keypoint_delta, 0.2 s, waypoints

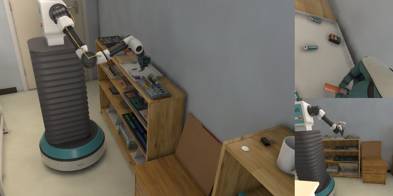R -8 784 1773, 9 99 -5, 42 1 91, 2, tips 15 34 125, 16 57 126, 7 45 65, -10 42 58, -21 42 52. Base. Camera 1723, 1 50 86, 100 -3 0

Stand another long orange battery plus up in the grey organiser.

R480497476557485472555484463t501508498i501492497m500499500r500500500l501500500 B500500500
